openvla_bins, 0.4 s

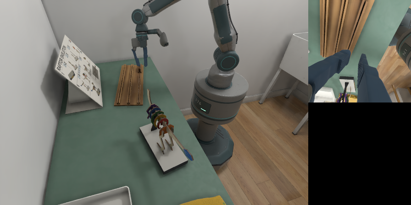R -57 -223 1005, 7 92 40, 99 -12 10, 23. Camera 649, 0 -75 -66

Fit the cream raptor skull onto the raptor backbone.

113 102 198 127 136 139 66
